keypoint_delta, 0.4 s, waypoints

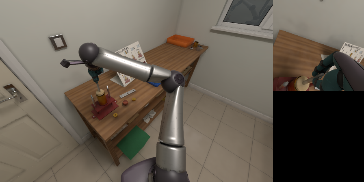R -232 378 494, -2 100 2, -35 -3 94, 2, tips 15 37 124, 24 52 125, 6 55 125, -10 42 56, -22 42 51. Base. Camera 649, 0 68 73, 100 0 0

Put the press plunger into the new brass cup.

R501508500498501504501501496t501511496i498494497m500494497r500500500l500500500 B500500500
